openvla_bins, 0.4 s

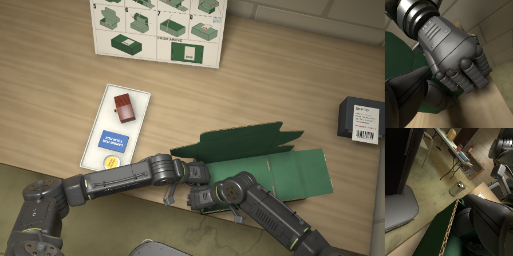R 26 231 1191, -1 31 95, -99 11 -4, 4, tips 13 33 103, 16 49 104, 4 50 104, -11 50 102, -23 50 91. L 18 164 1216, 0 31 95, -99 13 -4, 4, tips 13 -28 104, 17 -44 105, 3 -45 105, -11 -44 103, -24 -44 92. Base. Camera 2043, 0 -32 -95

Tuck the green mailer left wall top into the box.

120 122 130 128 132 140 0 128 128 128 128 128 128 128 128 128 128 128 128 128 128 128 124 121 130 128 132 142 0 128 128 128 128 128 128 128 129 128 128 128 128 128 129 128 128 128 128
